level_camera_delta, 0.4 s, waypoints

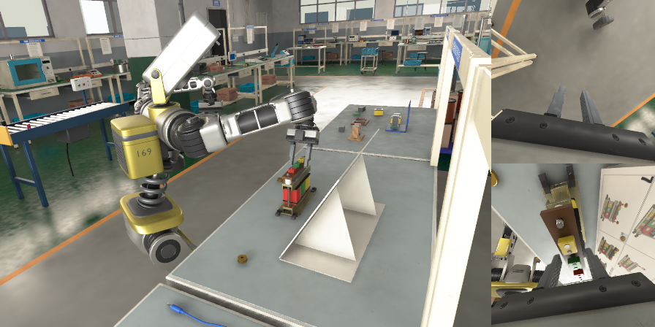R 167 458 1124, -20 91 -37, 88 0 -48, 46. L -185 420 1569, 0 100 0, -100 0 6, 29. Base. Camera 612, -2 37 93, 100 6 0

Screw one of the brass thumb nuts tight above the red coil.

R493466489504470499500 L500500500 B500500500
